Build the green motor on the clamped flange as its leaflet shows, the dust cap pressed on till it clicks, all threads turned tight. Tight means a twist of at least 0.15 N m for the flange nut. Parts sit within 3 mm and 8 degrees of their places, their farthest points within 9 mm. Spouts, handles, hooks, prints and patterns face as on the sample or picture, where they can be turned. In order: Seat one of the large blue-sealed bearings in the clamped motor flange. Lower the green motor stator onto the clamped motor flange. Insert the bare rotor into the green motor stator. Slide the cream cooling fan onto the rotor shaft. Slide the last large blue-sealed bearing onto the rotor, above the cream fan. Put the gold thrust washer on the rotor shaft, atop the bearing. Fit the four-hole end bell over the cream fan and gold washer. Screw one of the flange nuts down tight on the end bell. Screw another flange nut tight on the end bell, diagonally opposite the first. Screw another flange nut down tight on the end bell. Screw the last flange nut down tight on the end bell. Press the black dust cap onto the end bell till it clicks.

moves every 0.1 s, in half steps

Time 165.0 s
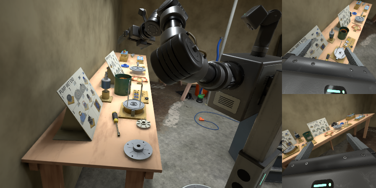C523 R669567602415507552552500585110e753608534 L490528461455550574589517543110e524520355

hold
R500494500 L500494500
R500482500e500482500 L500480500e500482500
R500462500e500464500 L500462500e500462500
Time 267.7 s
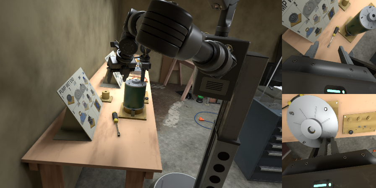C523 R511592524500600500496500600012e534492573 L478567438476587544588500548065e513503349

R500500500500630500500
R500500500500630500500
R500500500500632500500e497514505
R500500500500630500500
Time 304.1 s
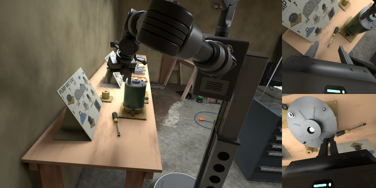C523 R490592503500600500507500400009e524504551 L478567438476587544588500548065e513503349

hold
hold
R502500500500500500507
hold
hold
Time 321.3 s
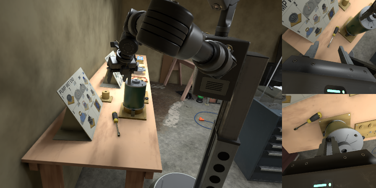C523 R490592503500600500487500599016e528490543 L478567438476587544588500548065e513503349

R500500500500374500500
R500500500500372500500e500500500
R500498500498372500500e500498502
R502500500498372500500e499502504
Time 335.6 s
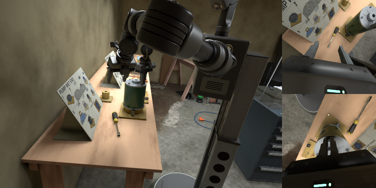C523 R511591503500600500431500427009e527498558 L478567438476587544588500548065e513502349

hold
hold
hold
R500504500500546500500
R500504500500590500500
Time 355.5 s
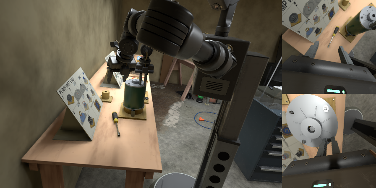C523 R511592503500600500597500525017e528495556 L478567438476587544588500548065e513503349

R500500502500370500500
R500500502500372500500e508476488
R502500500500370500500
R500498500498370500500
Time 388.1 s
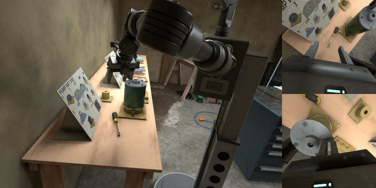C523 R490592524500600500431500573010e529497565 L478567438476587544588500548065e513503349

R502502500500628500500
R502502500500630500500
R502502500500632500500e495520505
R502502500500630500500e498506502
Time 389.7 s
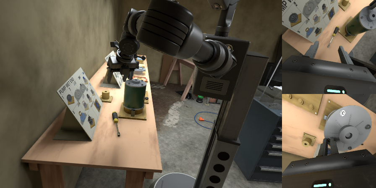C523 R490592524500600500553500415010e529502568 L478567438476587544588500548065e513503349

R500502498500630500500e499508504
R500502498500606500500e500498500
R500500498500562500500
hold
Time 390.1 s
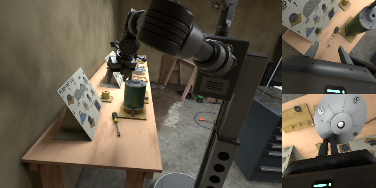C523 R491592524500600500497500400010e528502568 L478567438476587544588500548065e513502349

hold
hold
R500500500500498500510
R500500500500498500506
hold
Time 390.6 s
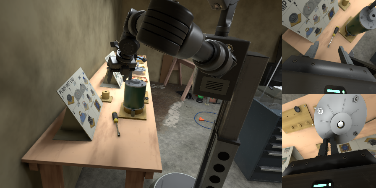C523 R491592524500600500497500400017e528502568 L478567438476587544588500548065e513502349

hold
R500500500500492500500
R500500500498454500500
R500500500498410500500e505480493
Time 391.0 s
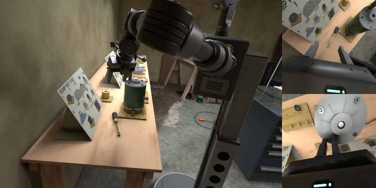C523 R490592524500600500506500400016e528502568 L478567438476587544588500548065e513502349

R500500500500380500500
R500500500500372500500
R502500500500370500500
R500500500500368500500e507470484
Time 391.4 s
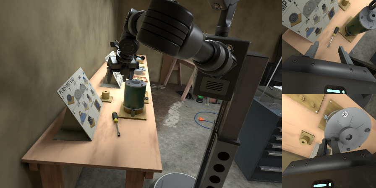C523 R490592524500600500575500434016e529497566 L478567438476587544588500548065e513503349

R500498502500370500500
R500498500500372500500
R500500500498370500500e507472482
R500500500498370500500
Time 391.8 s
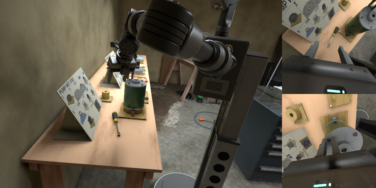C523 R490592524500600500599500512016e530492562 L478567438476587544588500548065e513503349

R500500502500370500500e504484489
R502500502500370502500
R502500500500370500500e500500500
R500498500500370500500
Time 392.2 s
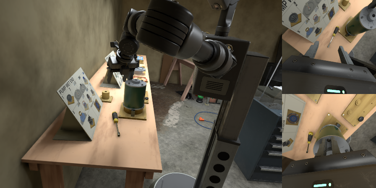C523 R491592524500600500557500582016e531489560 L478567438476587544588500548065e513502349

R500500500500370500500e500502502
R500500500500370500500e501504504
R500500500498372500500
R500500500500372500500e500500500
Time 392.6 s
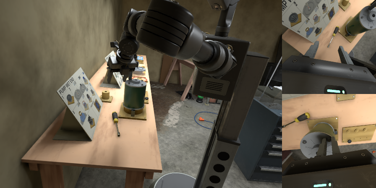C523 R490592524500600500477500597016e531490560 L478567438476587544588500548065e513503349

R500500500500372500500
R502500500500370500500e498504502
R500498502500370500500e499502504
R500500500498370500500e500506508
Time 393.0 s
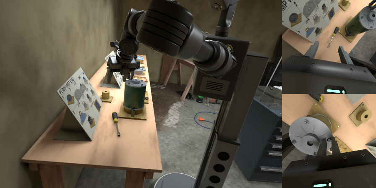C523 R491592524500600500412500548016e531490560 L478567438476587544588500548065e513503349

R500500500500372500500e500498500
R500500500500372500500e500500500
R500498500500370500500
R500500500500370500500
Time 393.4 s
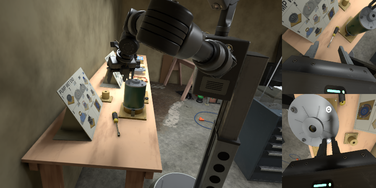C523 R490592524500600500405500468016e531489560 L478567438476587544588500548065e513502349

R500500500500370500500
R500500500500378500500
R500500500500416500500
hold
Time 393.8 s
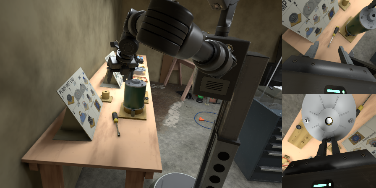C523 R490592524500600500449500414016e532485557 L478567438476587544588500548065e513502349

hold
R502500502500500500491
hold
hold
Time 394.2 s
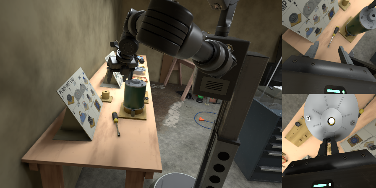C523 R490592524500600500457500410010e532485556 L478567438476587544588500548065e513502349

hold
R500498500500508500500
R500500500500546500497
R500500500500590500500
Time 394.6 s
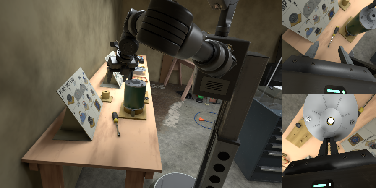C523 R490592524500600500449500414010e532486557 L478567438476587544588500548065e513502349

R500500500500620500500
R500500500500628500500
R500500500500630500500
R500500500500630500500e494526520
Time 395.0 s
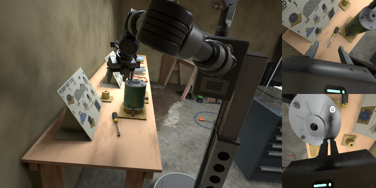C523 R490592524500600501403500477010e531491561 L478567438476587544588500548065e513502349

R500500500500630500500
R500500500500630500500
R502500500500628500500
R502500500500628500500e495524515
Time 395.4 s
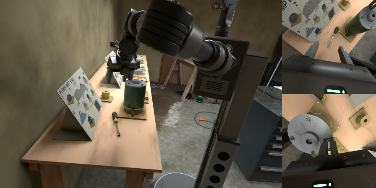C523 R490592524500600500418500557010e530496565 L478567438476587544588500548065e513503349

R502500500500630500500
R502500500500630500500
R502500500500630500500
R502500500500630500500e496522509
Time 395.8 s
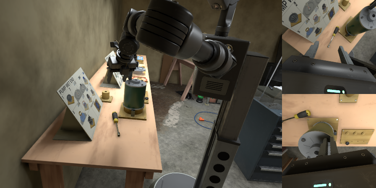C523 R490592524500600500487500599009e529501567 L478567438476587544588500548065e513503349

R502500500500630500500e501502504
R502500500500630500500
R502500500500630500500e500500500
R502500500500630500500e498506500
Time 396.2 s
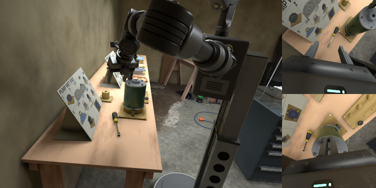C523 R490592524500600500557500582009e528502568 L478567438476587544588500548065e513503349

R502500500500630500500e501492496
R502500500500628500500
R502500500500630500500e500498498
R502500500500630498500e500500500
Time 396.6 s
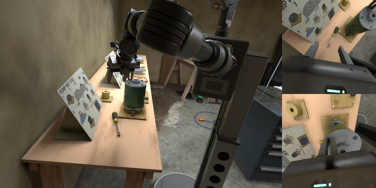C523 R490592524500600500600500503009e529502568 L478567438476587544588500548065e513503349

R502500498500630500500e501492496
R502500498500630500500e500500498
R500500498500630500500e500502502
R500500500500630498500e500502500
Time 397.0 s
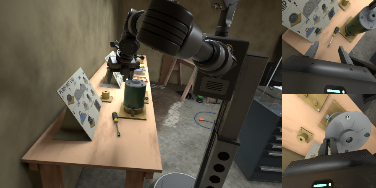C523 R490592524500600500569500428009e529502568 L478567438476587544588500548065e513503349

R500500500500630500500
R500500500500622500500
R500500500500584500500
hold
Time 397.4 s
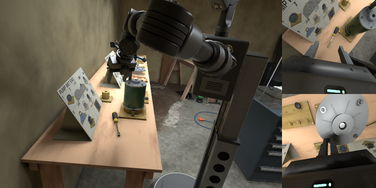C523 R490592524500600500506500400009e528504569 L478567438476587544588500548065e513503349

hold
hold
hold
R500500500500500500507
hold
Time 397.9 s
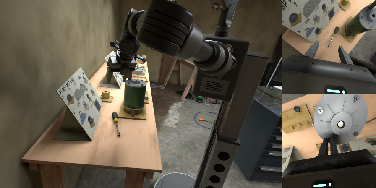C523 R490592524500600500497500400009e528505569 L478567438476587544588500548065e513503349

hold
hold
R502500500500474500500e502490498
R502500500498430500500
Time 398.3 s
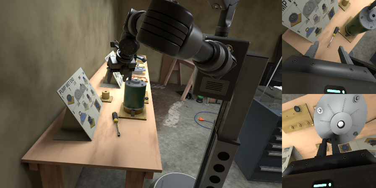C523 R490592524500600500501500400016e528504569 L478567438476587544588500548065e513503349

R500498500498392500500e504474491
R500498500500374500500
R500498500500372500500
R500500500500370500500e505472485
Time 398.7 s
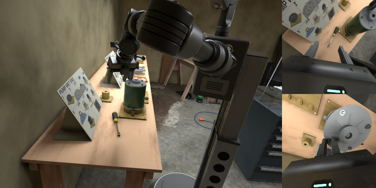C523 R490592524500600500568500427016e529500567 L478567438476587544588500548065e513503349

R500500500498370500500
R502500500500370500500
R502498500500372500500e507470482
R500498500500370500500
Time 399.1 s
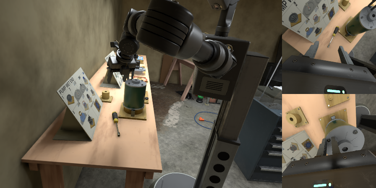C523 R491592524501600500600499502016e530495564 L478567438476587544588500548065e513503349

R498498502498370500500
R500500500498370500500
R500500502498370500500
R500500500500370502500e504486489
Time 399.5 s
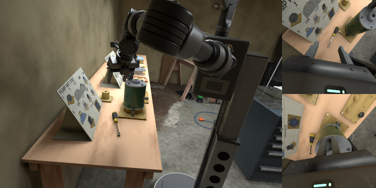C523 R490592524501600500566500575016e531490561 L478567438476587544588500548065e513502349

R500500500500370502500e502498498
R502500500500370500500e498504502
R500500500500370500500e500502502
R500500500500372500500e498502502
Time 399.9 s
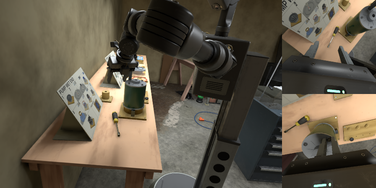C523 R490592524500600500488500599016e531490560 L478567438476587544588500548065e513502349

R500500500500370500500
R500500500500370500500e500500502
R500500500500370500500
R502500500500370500500e499506506
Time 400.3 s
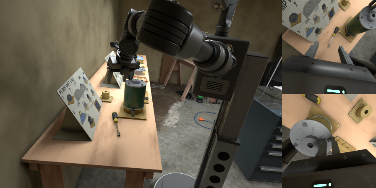C523 R490592524500600500418500557016e531490560 L478567438476587544588500548065e513503349

R500498502500370500500
R500500500498370498500e499504506
R500500502500370500500e500500502
R500500500500370500500e499504504
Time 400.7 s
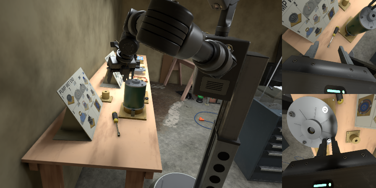C523 R490592524500600500403500477016e531490560 L478567438476587544588500548065e513503349

R500500500500370500500
R500500500500372500500
R500500500500394500500
R502498500500440500500
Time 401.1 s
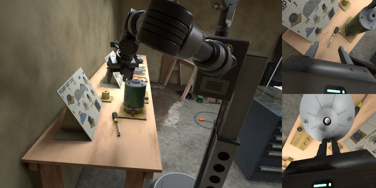C523 R490592524500600500448500414016e531487559 L478567438476587544588500548065e513502349

hold
hold
R500500502500500500491
hold
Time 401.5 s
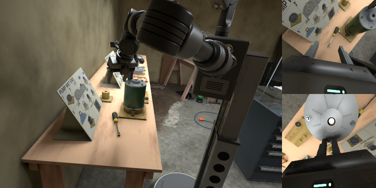C523 R490592524500600500457500410016e532487558 L478567438476587544588500548065e513502349

R500500500
hold
R500500500500526500500
R500500500500570500496
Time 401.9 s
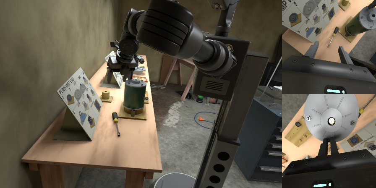C523 R490592524500600500454500411010e532487558 L478567438476587544588500548065e513502349

R500500500500610500500
R500500500500626500500
R500500500500630500500
R500500500500630500500
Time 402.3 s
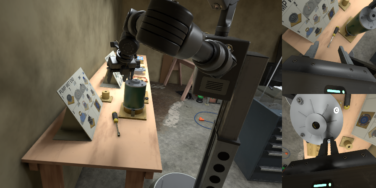C523 R490592524500600500410500457010e530492562 L478567438476587544588500548065e513502349

R500500500500630500500
R500500500500628500500e495524515
R500500500500630500500
R500500500500630500500
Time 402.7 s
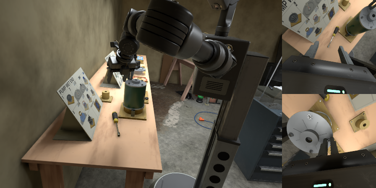C523 R490592524500600500412500548010e529497565 L478567438476587544588500548065e513502349

R502500500500630500500
R502500500500628500500
R502500500500628500500e498518511
R502500500500630500500e500502502
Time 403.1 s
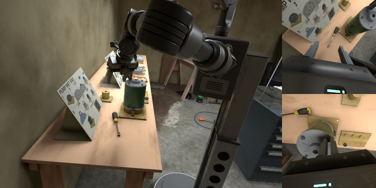C523 R490592524500600500477500597010e528502568 L478567438476587544588500548065e513503349

R502500500500630500500
R502500500500630500500e500498500
R502500500500628500500
R502500500500628500500e502494500
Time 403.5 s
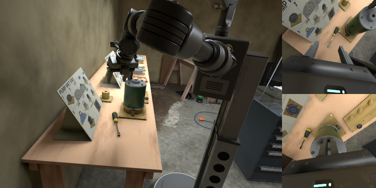C523 R490592524500600500556500583010e528502568 L478567438476587544588500548065e513502349

R502500500500630500500e500502500
R502500500500630500500e501494496
R502500498500630500500e500500500
R502500498500630500500e500500500
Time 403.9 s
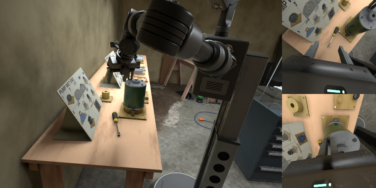C523 R490592524500600500599500513010e529502568 L478567438476587544588500548065e513503349

R502500498500630500500e500500502
R502500498500628500500
R502500498500628500500e500500500
R500500498500630500500e500502502
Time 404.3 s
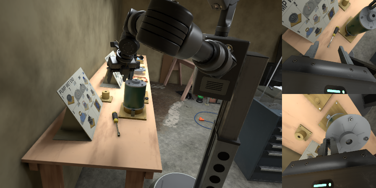C523 R490592524500600500583500444010e528503568 L478567438476587544588500548065e513503349

R500500498500630500500e502492498
R500500498500630500500
R500500498500606500500e499508504
R500500500500562500500
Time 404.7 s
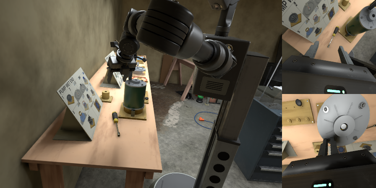C523 R490592524500600500514500401010e528503568 L478567438476587544588500548065e513502349

hold
hold
hold
R500500500500500500510
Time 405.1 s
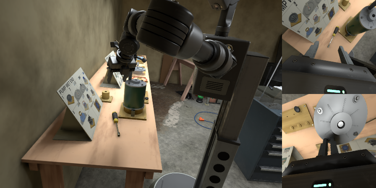C523 R490592524500600500497500400010e528503568 L478567438476587544588500548065e513503349

R500500500500500500506
hold
hold
R500500500500492500500
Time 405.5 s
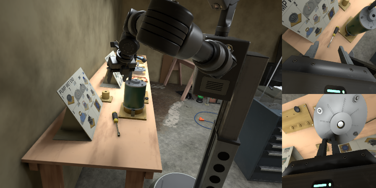C523 R490592524500600500497500400016e528503568 L478567438476587544588500548065e513503349

R500500500498456500500
R500500500498412500500e505480495
R500498500500384500500
R502498500500376500500
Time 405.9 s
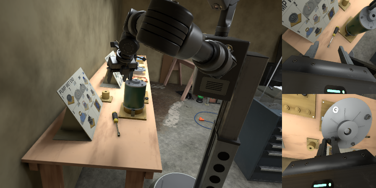C523 R490592524500600500550500413016e529501567 L478567438476587544588500548065e513503349

R502498500500378500500
R502500500500376500500e505472487
R500500500500376500500
R500500502500376500500
